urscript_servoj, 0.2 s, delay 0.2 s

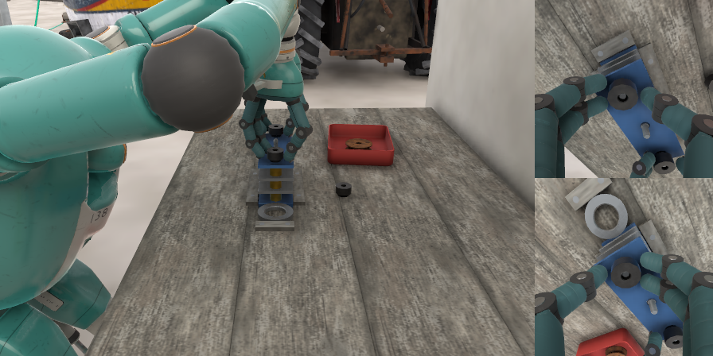R joints 129 54 -69 106 108 -96 -68, 452 -49 99, 0 4 -100, -88 48 2, 30, tips 0 -24 146, 12 23 147, -12 23 147. L joints 139 60 -84 109 -65 87 49, 450 72 98, -1 -4 -100, 88 -48 1, 30, tips 0 24 146, 12 -24 146, -12 -23 146. Torso joints 340. Base. Camera 476 -784 385, -5 91 -42, 100 4 -2
servoj([2.2473, 0.9483, -1.2096, 1.8499, 1.8888, -1.6757, -1.1950]) # right
rq_move(194) # right
set_thumb([0.000, -0.024, 0.146]) # right
set_index([0.012, 0.023, 0.147]) # right
set_middle([-0.012, 0.023, 0.147]) # right
servoj([2.4309, 1.0554, -1.4729, 1.8973, -1.1386, 1.5137, 0.8526]) # left
rq_move(193) # left
set_thumb([0.000, 0.024, 0.146]) # left
set_index([0.012, -0.024, 0.146]) # left
set_middle([-0.012, -0.023, 0.146]) # left
set_torso([0.340])
set_base([0.000, 0.000, 0.0000])

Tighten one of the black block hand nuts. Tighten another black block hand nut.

servoj([2.1759, 0.9187, -1.1176, 1.8466, 1.8447, -1.7348, -2.1179]) # right
set_middle([-0.012, 0.023, 0.146]) # right
servoj([2.5238, 1.0622, -1.6061, 1.8997, -1.0873, 1.4337, 1.7565]) # left
set_thumb([0.000, 0.024, 0.145]) # left
set_middle([-0.012, -0.024, 0.146]) # left
set_torso([0.342])
